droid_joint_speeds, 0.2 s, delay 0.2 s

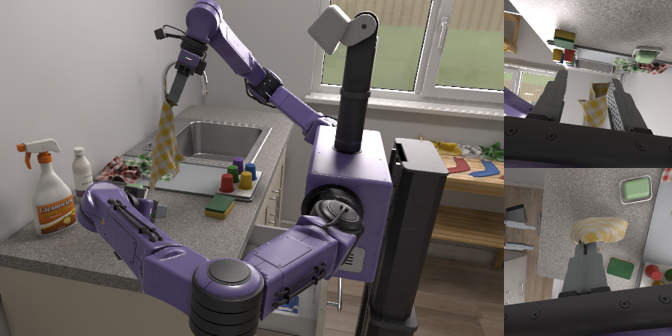R joints 116 25 114 82 47 137 -6, 500 -66 1289, 34 19 -92, 31 -95 -8, 2. L joints 108 68 74 106 -10 -69 -52, 482 144 1071, -2 -87 -50, 100 -2 0, 50. Torso joints 729. Base. Camera 97 902 1555, 17 -90 -41, -98 -21 4

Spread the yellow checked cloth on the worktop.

[-0.15, 0.05, 0.21, 0.08, -0.08, 0.00, 0.66, 0.94, 0.00, 0.00, 0.00, 0.00, 0.00, 0.00, 0.00, 0.47, 0.000, 0.000, 0.000, 0.00]
